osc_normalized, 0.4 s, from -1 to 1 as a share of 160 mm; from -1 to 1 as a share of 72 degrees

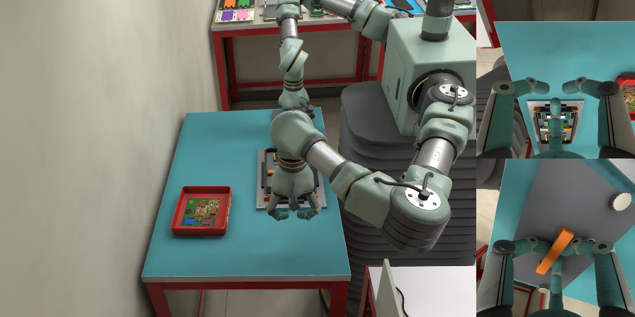R 365 -137 9, 0 0 -100, 100 1 0, 13, tips 0 -17 130, 11 7 130, -11 7 130. L 385 346 94, 0 0 -100, 86 51 0, 22, tips 0 20 132, 16 -10 133, -16 -10 133. Base. Camera 403 1055 825, 10 -78 -62, -99 -6 -9

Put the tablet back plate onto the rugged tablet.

[-0.003, -0.002, 0.059, 0.000, 0.000, 0.000, 1.00, 0.000, 0.008, 0.002, 0.000, 0.000, 0.000, 0.003, -0.006, 0.004, 0.000, 0.000, 0.000, 0.000, 0.000, 0.000, 0.68, 0.000, 0.000, 0.000, 0.000, 0.000, 0.000, 0.000, 0.000, 0.000, 0.000, 0.000, 0.000]
